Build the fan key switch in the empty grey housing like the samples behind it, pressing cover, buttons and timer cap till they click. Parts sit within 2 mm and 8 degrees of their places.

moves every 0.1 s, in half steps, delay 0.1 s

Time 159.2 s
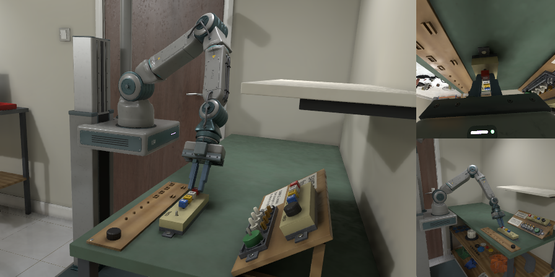C512 R496580457484582445595498469017e499467548

R500518496
R499512497
R500506500
R500502500
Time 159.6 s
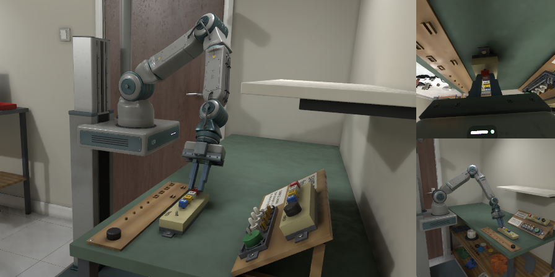C512 R496580457483582445595499469017e499467548

R500498500500500500500
hold
R500498500
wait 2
R500500500500500500510
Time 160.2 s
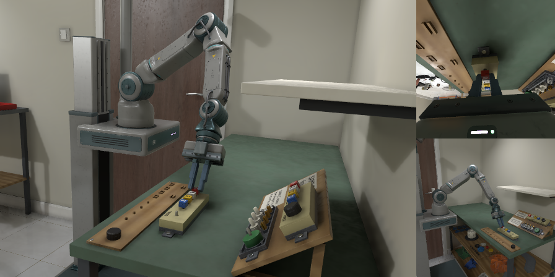C512 R496580457484582445595499469017e499467548

R500500500500500500509
hold
hold
R500492500
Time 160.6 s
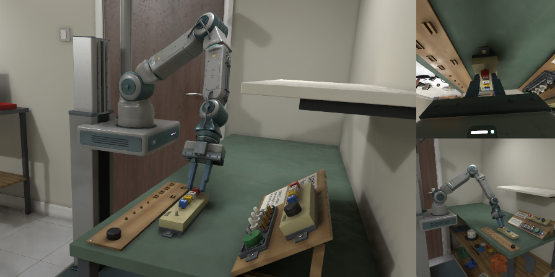C512 R496580457484582445595499469026e499467548

R500480500503500499500
R499480502516500495500e456464473
R500490504538500488500e412452426
R502498505554500483500e381456394
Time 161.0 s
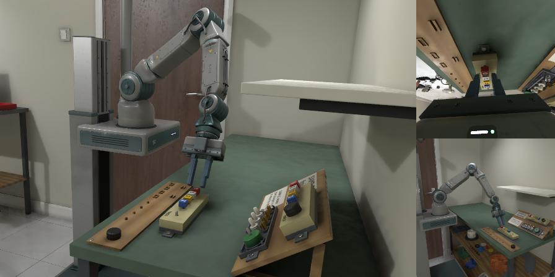C512 R496577457486588455595499469026e491461542

R502498505562500480500
R504498506562500480500
R504500505549498483500
R503502504533498488500
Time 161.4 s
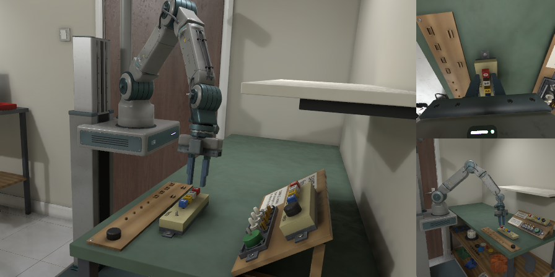C512 R497577458497599489595500469026e473458526

R502502505517500493500
hold
hold
hold
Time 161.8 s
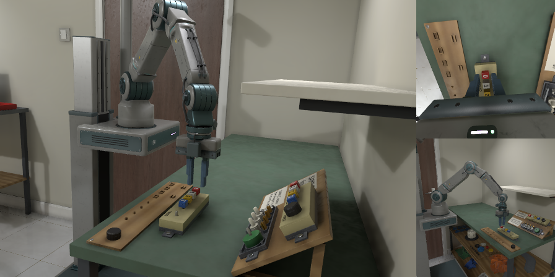C512 R497577458501600500595499469026e467460519

R498500499500500500474
hold
R500500500
hold
hold
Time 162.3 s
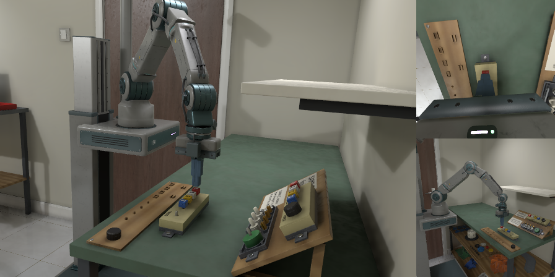C512 R497577458501600500595499469000e467460519

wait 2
R500506500
R500512500
R500518500
R500522500
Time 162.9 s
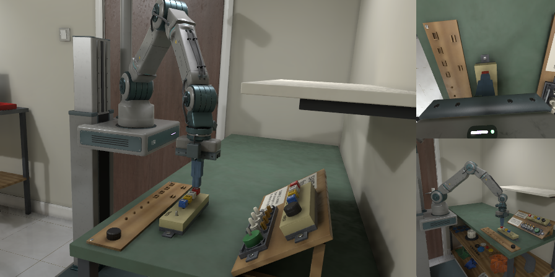C512 R497578458501600500595499469000e467461518

R500520500
R500524500
R500528500
hold
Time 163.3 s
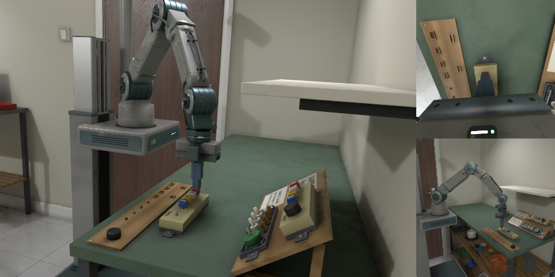C512 R497579458502600499595498469000e467462518

R500528500
hold
R500516500
R500504500
R500496500
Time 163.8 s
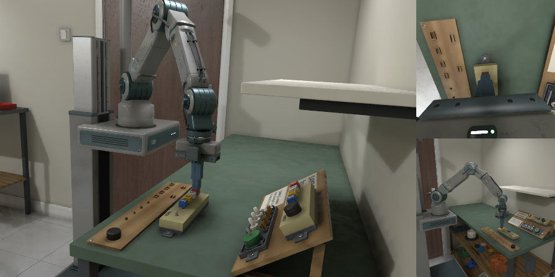C512 R497579458501600500595499469000e467462518

R500490500
R500490500
R500494500
hold
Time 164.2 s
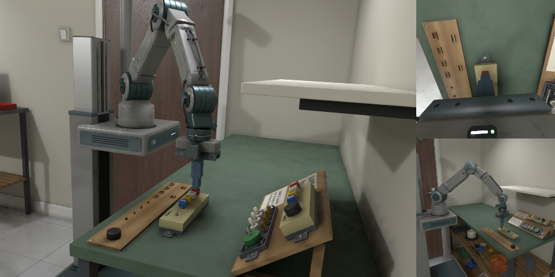C512 R497578458501600500595499469000e467461518

hold
R491492491500502500540
R481484477500504500500
R457480449500508500500e482508482
R436482422500514500500e475520469
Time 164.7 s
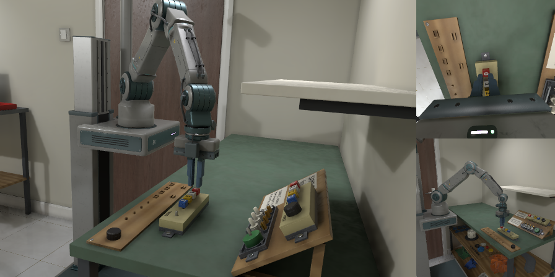C512 R495576456501600500595499468027e466461518

R422488406500518500500
R419492400500520500500
R414496400500522500500
R415500398500524500500
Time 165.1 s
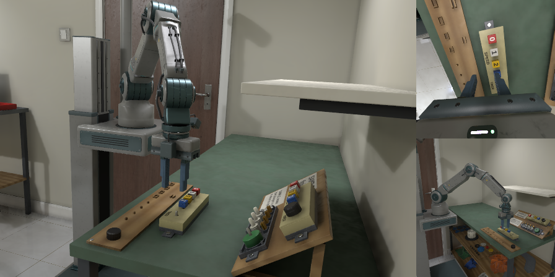C512 R481573439501600500591499458040e460466510

R417506399500522500500
R420510403500520500500
R427514413500518500500
R442518430498514499500
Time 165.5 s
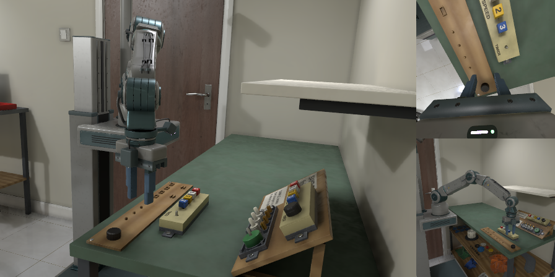C512 R465574419501600501583499444040e451480498

R463526454
R481534475498504499500
R496536491
R501532498
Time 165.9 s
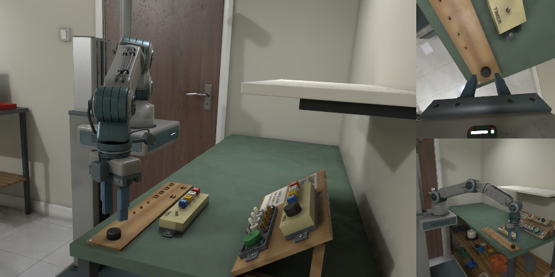C512 R456579408502600500579499439040e445494492

R500520500
hold
R500500500
hold
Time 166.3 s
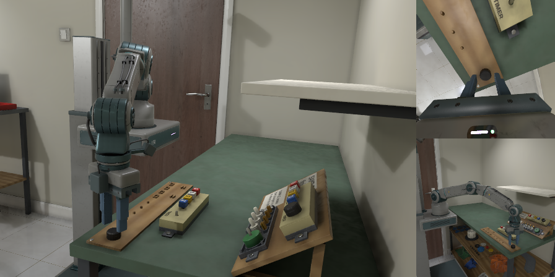C512 R456584408502600500579498439040e445497491

hold
hold
R500510500
R500520500
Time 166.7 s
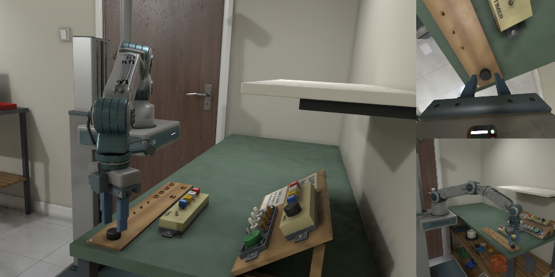C512 R456584408502600500579498439040e445497491

R500524500
R500518500
R500510500
R500504500
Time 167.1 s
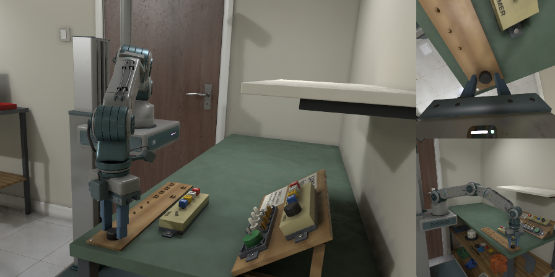C512 R456588408502600500579498439040e445500490

hold
hold
R500500500499500502479
hold
hold
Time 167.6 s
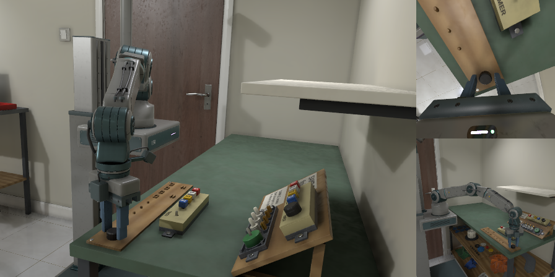C512 R456588408502600500579499439033e445500490

hold
R500498500
R500486500
R500470500
R501452503
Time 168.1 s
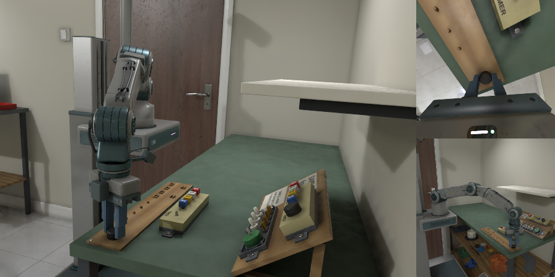C512 R456586408501600499579499439029e446498491

R508444506
R529444517
R556454531
R584468547e552444534
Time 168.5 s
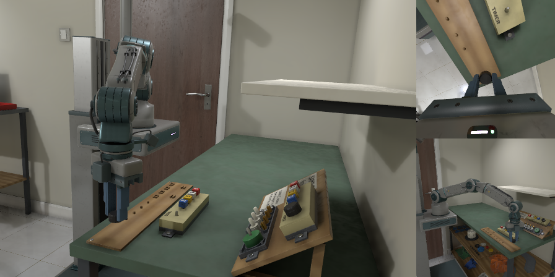C512 R459576410501600499579499439029e448489494

R599480557e561448538
R601494561503500499500e560462535
R593504555
R571518541
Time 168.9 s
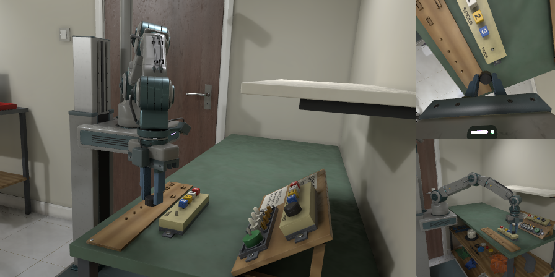C512 R479573421501600500579499439029e460480501

R551524528
R524528515
R508526506
R499516502
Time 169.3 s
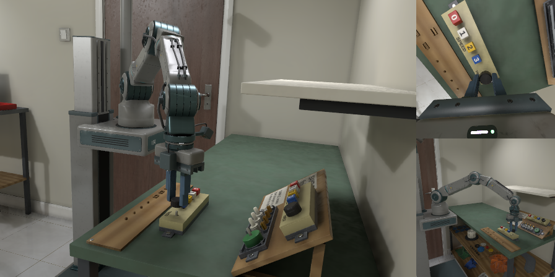C512 R487577426501600501579499439029e464481503

hold
hold
R501502498
R499506497
R498510499
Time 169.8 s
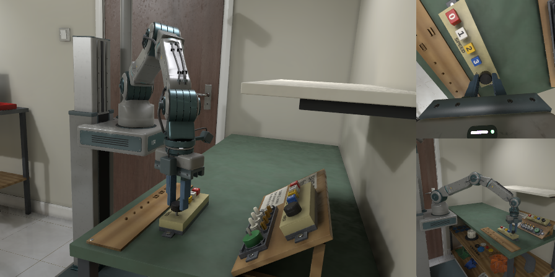C512 R487579426502600501579499439029e464482502

R498510499
R500510500
R502510501
hold
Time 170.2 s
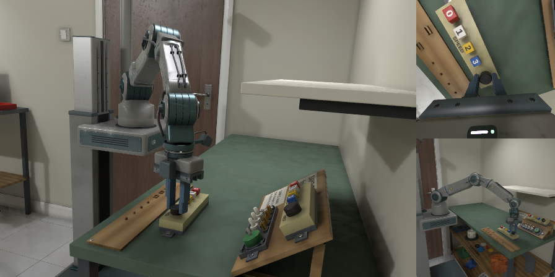C512 R487581426502600501579499439029e464483502

R500504500
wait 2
R500508500
R500512500
R500516500
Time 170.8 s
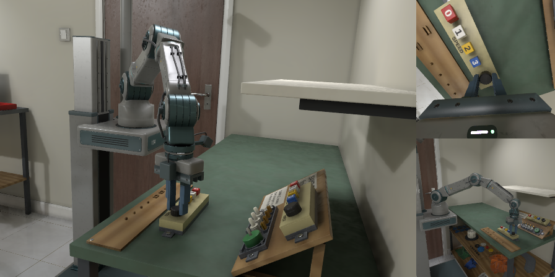C512 R487582426502600500579499439029e464483502

R500518500
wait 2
R500512500
R499506502
R500502500
R500498500
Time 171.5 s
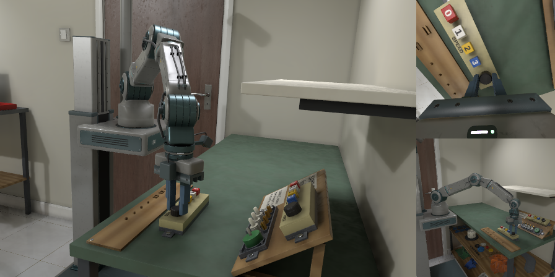C512 R487582426502600500579499439029e464483502

hold
R500498500
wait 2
R500500500500500500510
hold
